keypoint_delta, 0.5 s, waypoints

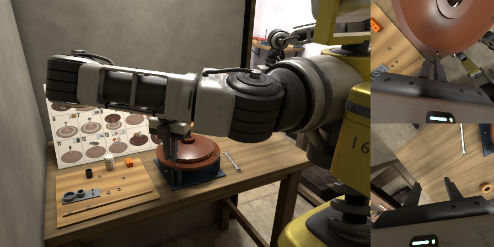R 302 343 925, 0 100 0, -99 0 -10, 58. L -47 432 694, 0 100 0, 90 0 -43, 11. Base. Camera 542, 0 42 91, 100 1 0

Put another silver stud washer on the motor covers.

R500501500500500499500500499 L515498508499501503505501496 B500500500
